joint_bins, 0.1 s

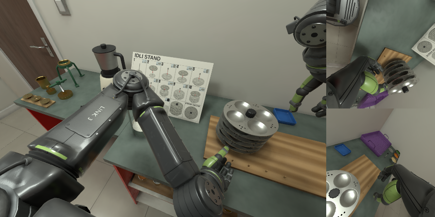R joints 136 29 -122 96 101 -107 130, 469 -236 299, -1 0 -100, 19 -98 0, 42, tips 14 18 124, 24 75 125, 6 75 125, -10 40 66, -22 39 59. L joints 91 3 -105 136 -148 97 110, 357 -73 154, 91 -42 -4, 4 -1 100, 35, tips 15 -22 124, 21 -72 125, 4 -72 125, -13 -72 121, -28 -74 110. Torso joints 427. Base. Camera 101 27 542, 68 25 -68, 34 -94 0

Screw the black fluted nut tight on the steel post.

done
